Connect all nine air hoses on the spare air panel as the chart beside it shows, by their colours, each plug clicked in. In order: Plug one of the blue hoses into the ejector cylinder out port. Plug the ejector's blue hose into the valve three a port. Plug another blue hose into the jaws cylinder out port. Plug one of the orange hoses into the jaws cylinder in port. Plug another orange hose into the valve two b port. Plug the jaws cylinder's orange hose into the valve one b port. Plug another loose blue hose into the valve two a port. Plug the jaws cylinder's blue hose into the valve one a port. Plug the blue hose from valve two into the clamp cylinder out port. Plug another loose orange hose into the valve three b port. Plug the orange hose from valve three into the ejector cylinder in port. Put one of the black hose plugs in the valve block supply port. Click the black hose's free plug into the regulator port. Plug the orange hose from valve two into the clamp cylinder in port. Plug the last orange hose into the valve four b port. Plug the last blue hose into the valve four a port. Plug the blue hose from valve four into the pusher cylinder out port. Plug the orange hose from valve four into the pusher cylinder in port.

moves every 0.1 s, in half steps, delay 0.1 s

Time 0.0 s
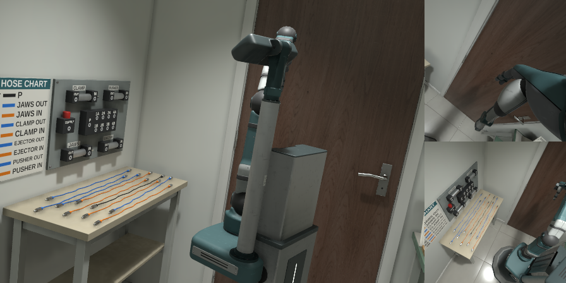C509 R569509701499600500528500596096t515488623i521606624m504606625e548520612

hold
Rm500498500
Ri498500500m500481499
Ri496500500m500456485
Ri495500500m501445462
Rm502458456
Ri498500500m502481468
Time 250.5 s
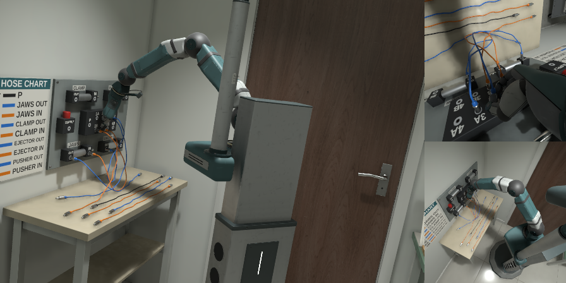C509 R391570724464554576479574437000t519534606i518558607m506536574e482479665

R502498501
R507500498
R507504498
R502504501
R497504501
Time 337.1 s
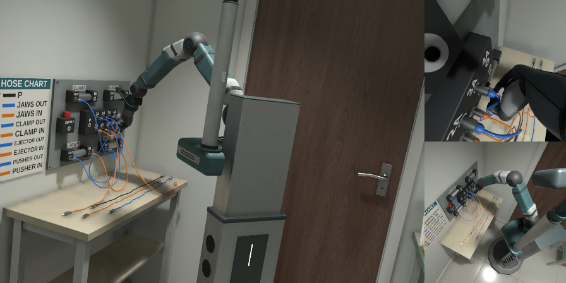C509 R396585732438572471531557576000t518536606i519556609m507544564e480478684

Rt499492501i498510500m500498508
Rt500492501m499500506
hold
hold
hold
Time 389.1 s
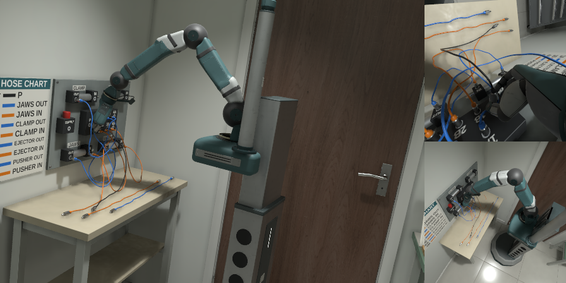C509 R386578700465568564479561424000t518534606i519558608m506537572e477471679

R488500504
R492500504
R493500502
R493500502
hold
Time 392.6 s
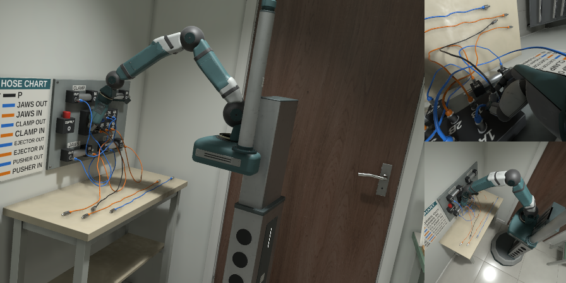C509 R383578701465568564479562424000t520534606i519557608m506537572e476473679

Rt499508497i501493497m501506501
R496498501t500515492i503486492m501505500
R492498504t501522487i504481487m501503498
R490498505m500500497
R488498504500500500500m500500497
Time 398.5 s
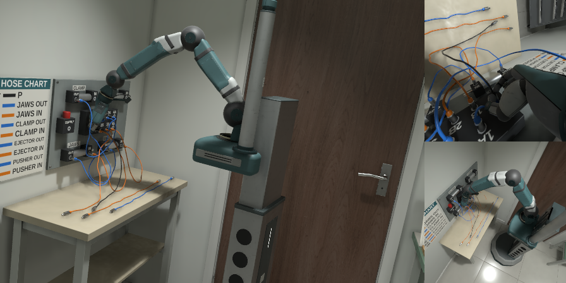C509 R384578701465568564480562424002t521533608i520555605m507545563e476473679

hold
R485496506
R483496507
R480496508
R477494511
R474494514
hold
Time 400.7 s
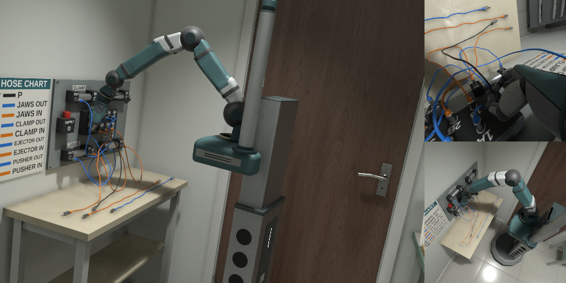C509 R383578701465568564480562424002t521533608i520555604m507545563e475473679

R497496501t498517490i501488496m500500499
R504496499t498516491i501489497
R504498499t498515491i501490496
R504498499t499514491
Rt499513492i501490495
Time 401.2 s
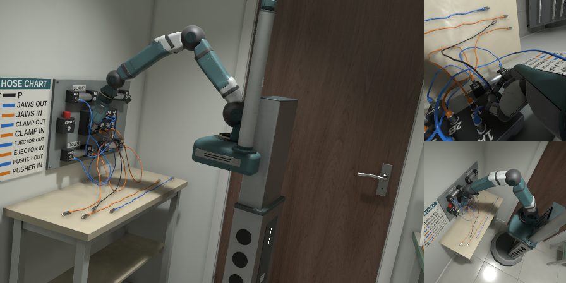C509 R384578700465568564480561424002t519533608i519555607m507545562e476472679

R500498500i502491495
hold
Rt500512492
Rt500512493
hold
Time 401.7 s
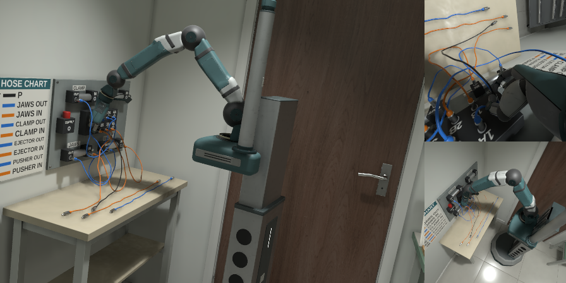C509 R384577701465568564479561424002t519533608i523554607m507545562e477472679

Ri498492495
Rt500511494
hold
hold
hold
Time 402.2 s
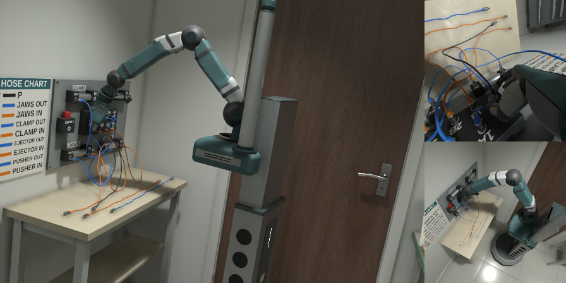C509 R384577700465568564480561424002t519533608i521555607m507545562e477472679

Rt500510494
Rt500505498i500496498
Rt500499500i500501500
Rt500497500i500503500
Rt500495500i500505500
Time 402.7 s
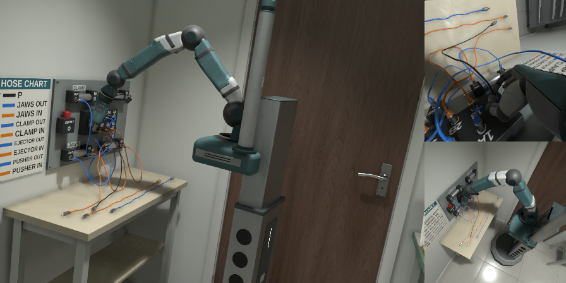C509 R384577700465568564480561424003t519532608i521556607m507545562e477472679

Rt499494500i499510500m500499504
Rt499497499i498508501m500498507
Rm500499509
Rt499501499i498502500
Ri498501500m499501505
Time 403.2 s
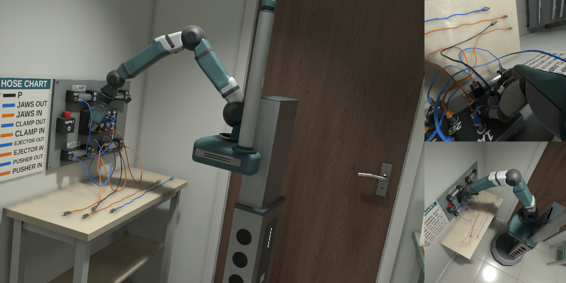C509 R384577700465568564480561424012t518527607i519565608m507543571e477472679

hold
R504494495i499500500
R509486486500498500500m500500501
R522480478500496500500
R537482472500496500500
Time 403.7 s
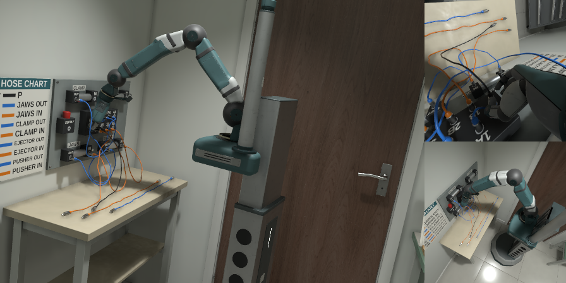C509 R386575698464568564481561423012t518528606i517566608m506544574e479470678

R558488465497502501500
R575494460492510504500
R583498454487518506500
R580502451485526508500
R575508447481528506500
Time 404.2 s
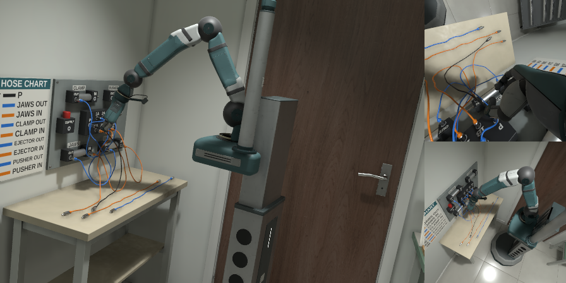C509 R406573686468572562468554422012t518528606i517566608m506544574e494460673

R573512440479528506500
R571516433477528507500
R569520426477526507500
R562524422475524506500
R555530417473522506500
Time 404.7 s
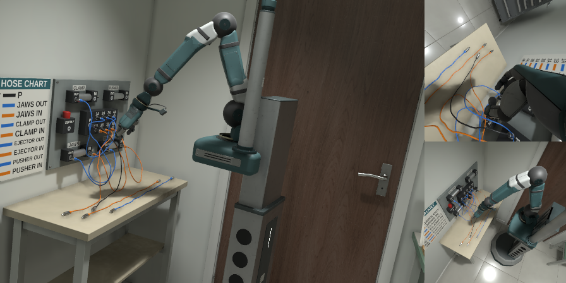C509 R425579668477582552445534423012t518528606i517566608m506544574e506456669

R548536413473520504500
R541540410472518503500
R535542408472518501500
R529546406470516501500
R524548405468516500500
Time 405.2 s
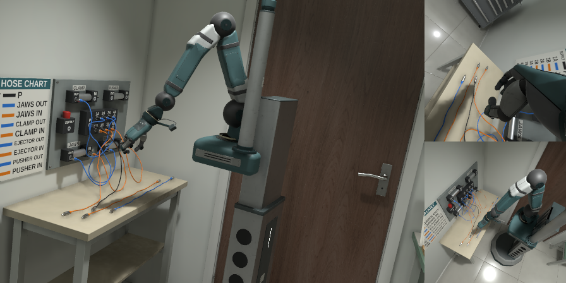C509 R436590645483593533431512429012t518528606i517566608m506544574e501458662

R517550406469518498500
R514554408468518496500
R514554408468516496500
R515550412470514494500
R519548418473512493500
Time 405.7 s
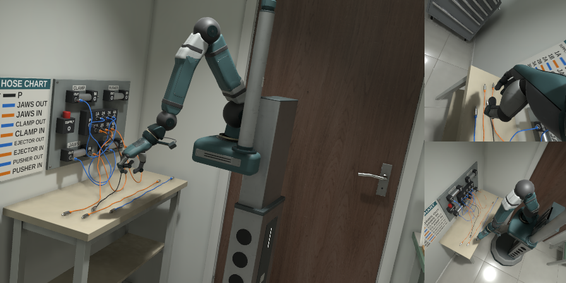C509 R440604620490599507420497440012t518528606i517566608m506544574e488468648

R524536434480504496500
R529522453492494499500
R522510472
R513504487
hold
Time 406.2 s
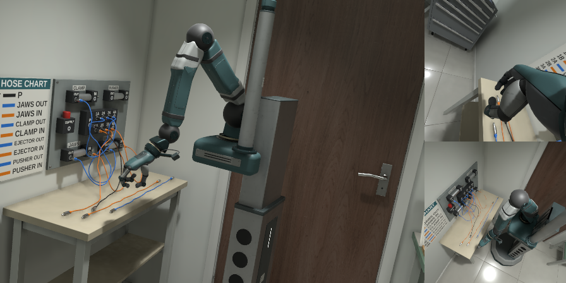C509 R446610609492600499420493440012t518528606i517566608m506544574e485473640

R501500498500500500500
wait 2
B500500499
B498500494
B496500486
B493500476
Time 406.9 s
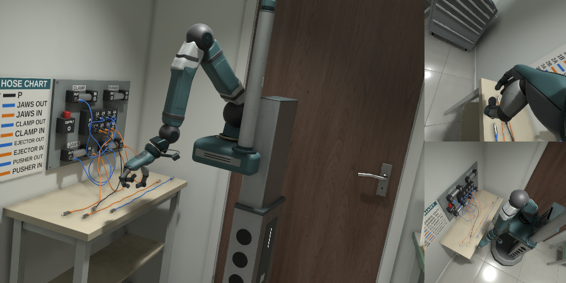C509 R446610610492600499420493441012t518528606i517566608m506544574e485473641

B491500466
R499500502 B488500458
B486501451
B484501443
B483501437
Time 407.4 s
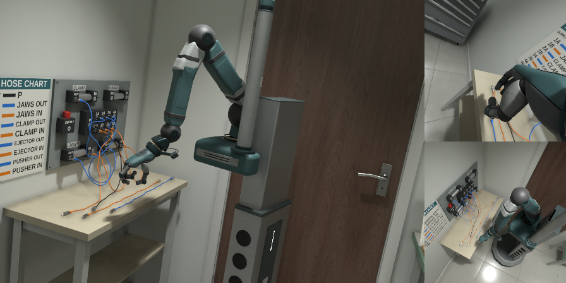C509 R444610623492600500412493454012t518528606i517566608m506544574e488473648

B481501432
B480501428
B479502424
B478502421
R501500503 B477502421
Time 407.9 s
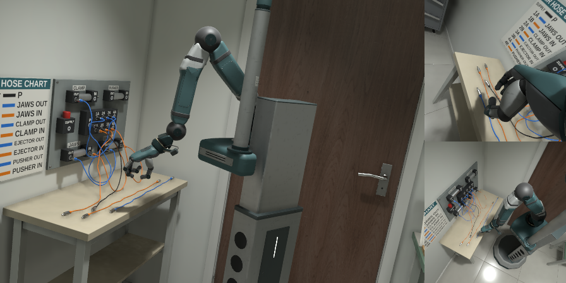C509 R445610646493600502402493480012t518528606i517566608m506544574e494473658

B477502421
B478502421
B479502423
B479502426
B480502430
